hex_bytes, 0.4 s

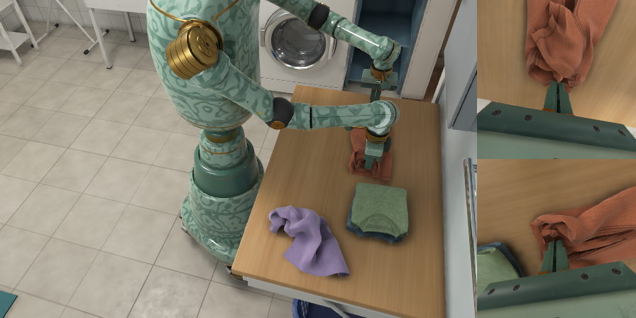R 353 969 856, 0 100 1, 28 0 96, 2. L 424 940 1124, 0 100 -1, -96 1 29, 2. Base. Camera 1790, -5 73 68, 100 6 0

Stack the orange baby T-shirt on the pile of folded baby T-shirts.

7FF7D87FE7F981280FD2B800800800800800800FFF800800800
